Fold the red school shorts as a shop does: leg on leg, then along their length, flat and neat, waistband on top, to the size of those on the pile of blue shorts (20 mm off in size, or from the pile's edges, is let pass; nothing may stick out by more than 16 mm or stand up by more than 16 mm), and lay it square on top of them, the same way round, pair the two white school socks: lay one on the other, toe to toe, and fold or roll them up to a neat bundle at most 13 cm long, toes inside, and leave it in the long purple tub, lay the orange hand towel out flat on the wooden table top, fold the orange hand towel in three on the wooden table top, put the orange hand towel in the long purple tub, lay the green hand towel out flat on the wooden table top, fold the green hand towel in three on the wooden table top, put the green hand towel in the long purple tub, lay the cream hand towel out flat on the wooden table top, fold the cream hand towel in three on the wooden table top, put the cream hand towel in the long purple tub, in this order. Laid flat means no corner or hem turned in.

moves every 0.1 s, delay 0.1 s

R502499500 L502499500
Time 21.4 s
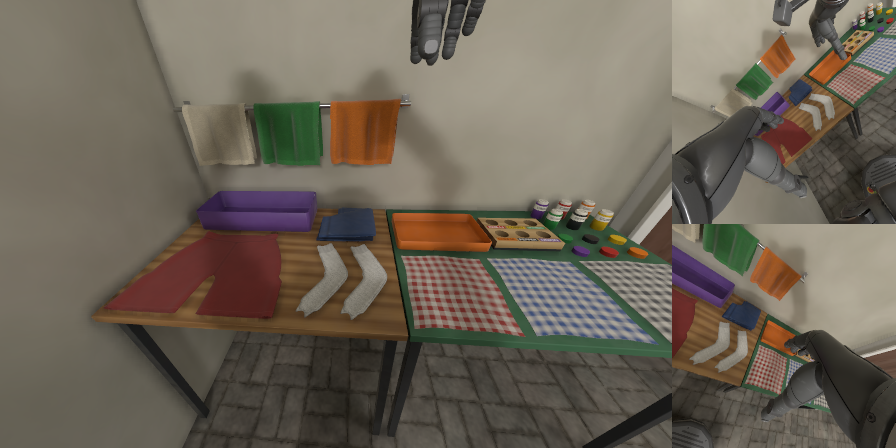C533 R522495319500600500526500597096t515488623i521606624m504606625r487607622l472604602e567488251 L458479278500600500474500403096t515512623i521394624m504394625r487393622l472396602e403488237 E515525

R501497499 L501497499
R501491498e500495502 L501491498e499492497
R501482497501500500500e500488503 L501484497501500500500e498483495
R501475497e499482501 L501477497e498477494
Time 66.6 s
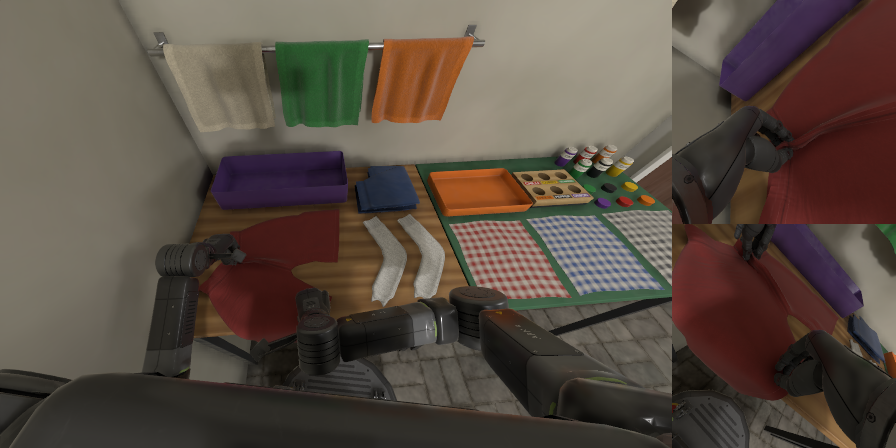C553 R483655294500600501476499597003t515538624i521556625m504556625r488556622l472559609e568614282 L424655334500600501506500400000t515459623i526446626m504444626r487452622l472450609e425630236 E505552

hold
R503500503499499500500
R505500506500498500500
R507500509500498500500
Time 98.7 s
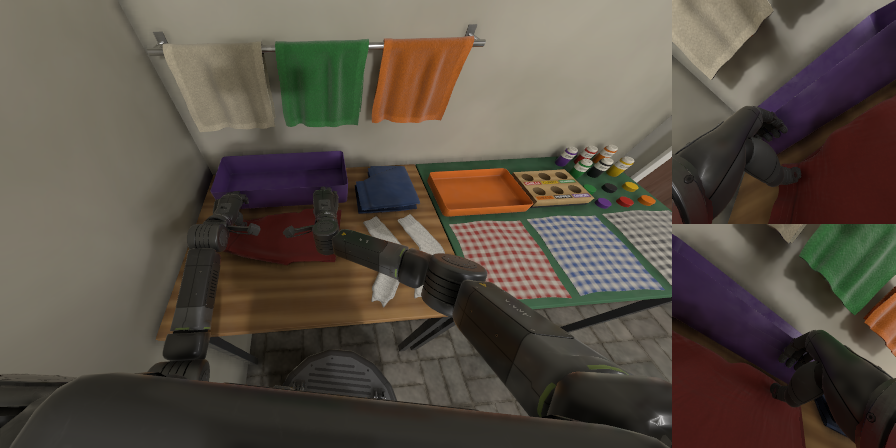C553 R488649384496581559494441581035t515522624i521572625m504572625r487573622l473574609e555603293 L424648374497589546506547412059t515490625i521416626m504416625r487416621l473413609e428630254 E505552

Rt500497500i500503500m500503500r500503500l500503500 L501498499
R500495498499500500500t500492500i500509500m500509500r500508500l500508500 L501495499
R500491497498500500500t500488500i500512500m500512500r500512500l501509500 L501491499499500500500
R502488497497499500500m500512500 L500488498498500500500
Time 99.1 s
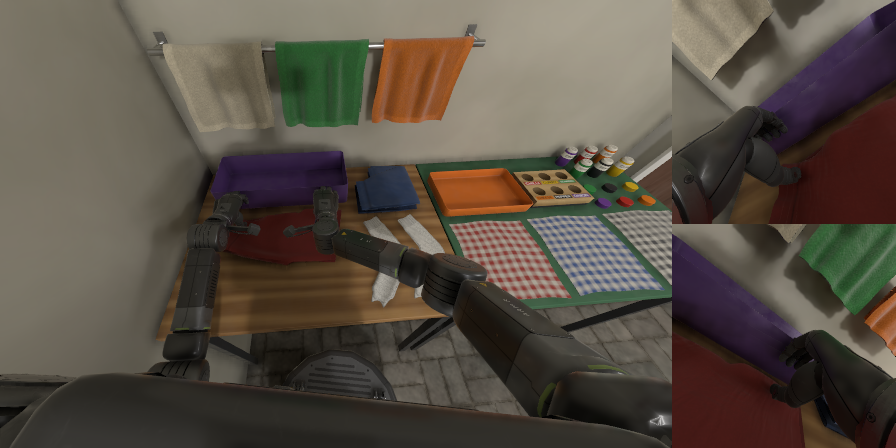C553 R487648384496581558494442581045t515517624i521577625m504576625r487578622l472580609e555603294 L424647374497589546506546412059t515490625i521416626m504416625r487416621l473413609e428630254 E505552

R503488498497499500500m500510500l500504500 L501486497497501500500
R503486497496499500500m500507500l499503500 L501485496497501500500
R502484496495498500500m500505500 L501484495497502500500
R502484494495498499500m501500500 L501484493497502500500
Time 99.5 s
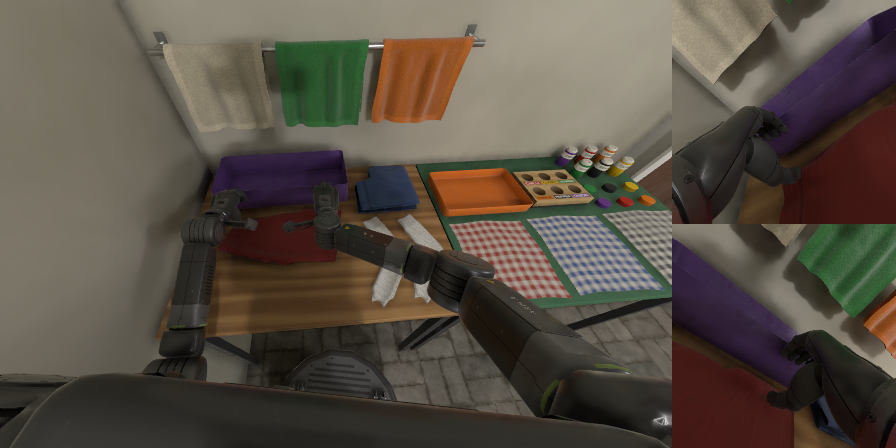C553 R488643382495584554493446584061t515509624i521584625m504588625r487585622l472586609e559601295 L424642373498590543505543410059t515490625i521416626m504416625r487416621l473413609e425629255 E505552

R503485493495497499500m500497500 L501484492496503500500
R503484492494496500500m500496500 L501484490495504500500
R506484493493496500500e516487507 L501485488495504500500
R506484491493495499500 L502485485495506500500
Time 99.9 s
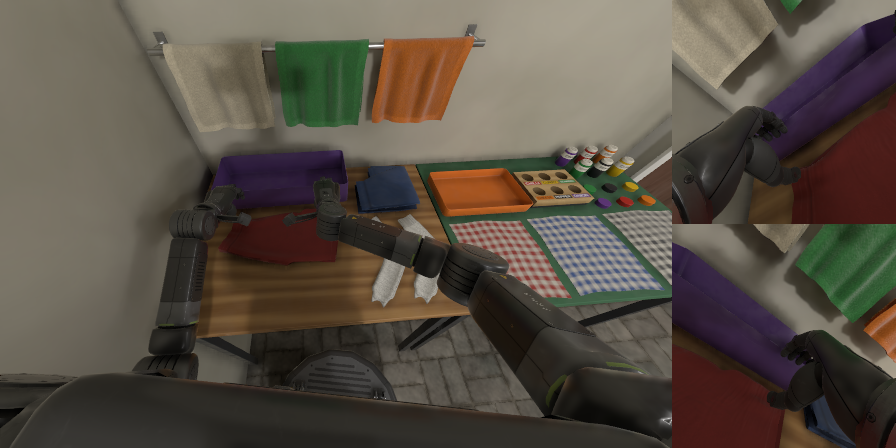C553 R489638380494588546489453588060t515509624i521584625m504585625r487585622l472586609e565597297 L425636370500593537501537407059t515490625i521416626m504416625r487416621l473413609e420627256 E505552

R508484491493493498500 L502486483495508500500
R509485489493491498500 L502485479495509500500
R511485489493490499500 L503486476494511500500
R513486488493488498500 L503486472494513501500
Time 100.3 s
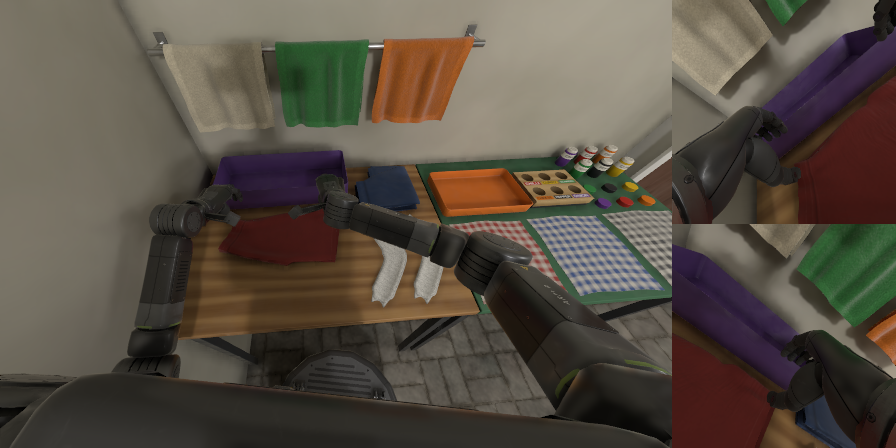C553 R491633376492592538480461590060t515509624i521584625m504585625r487585622l472586609e571593299 L425632363503595531492531405059t515490625i521416626m504416625r487416621l473413609e414625255 E505552

R515486488492487498500 L503487470494515501500
R516486487493486498500 L504488468495516501500
R516488487493485497500 L504489467495517502500
R501499499500500500500 L501499499500500500500
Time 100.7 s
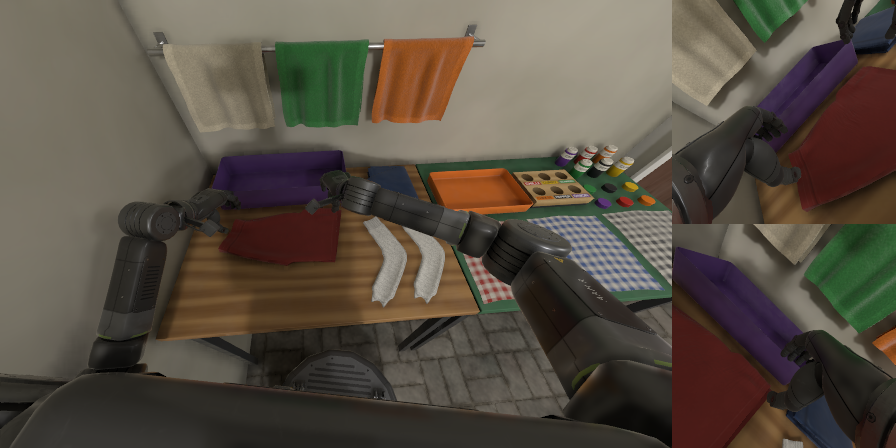C553 R497628371489596526463471588060t515509624i521584625m504585625r487585622l472586609e582586300 L427627351507597523473524407059t515490625i521416626m504416625r487416621l473413609e404621250 E505552

hold
hold
hold
hold
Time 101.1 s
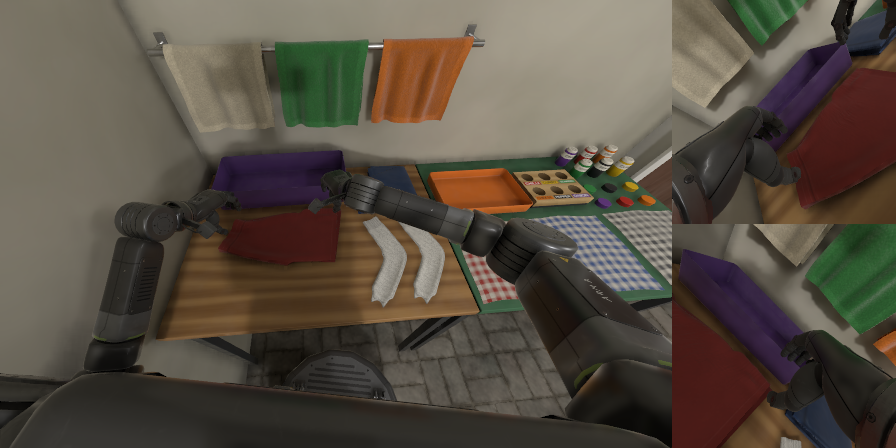C553 R497627371489596526463472588060t515509624i521584625m504585625r487585622l472586609e581586300 L427627351507597523472524407059t515490625i521416626m504416625r487416621l473413609e403621250 E505552

hold
Le508504502
Le520510504
Le530514506
L501498500e533514508
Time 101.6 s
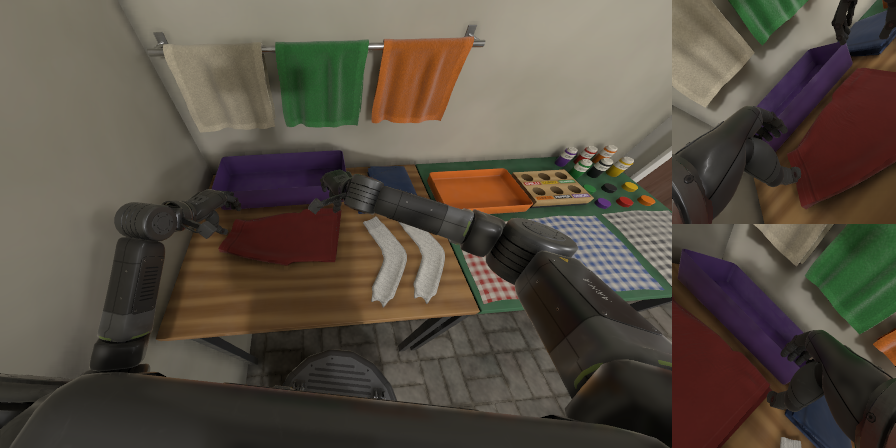C553 R497628371489596526463472588060t515509624i521584625m504585625r487585622l472586609e582586300 L427627351507597523473524407059t515490625i521416626m504416625r487416621l473413609e411624252 E505552

Le532512509
hold
L501499499
hold
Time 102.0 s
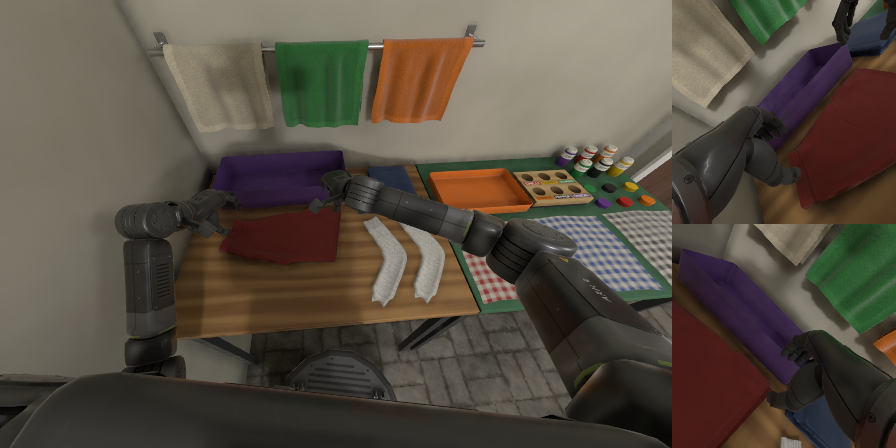C553 R497628371489596526463472588060t515509624i521584625m504585625r487585622l472586609e581586300 L426627351507597523473524407059t515490625i521416626m504416625r487416621l473413609e418627254 E505552

hold
hold
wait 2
R501499497 L501499498 B501500501
R501499496 L501499497 B503499502
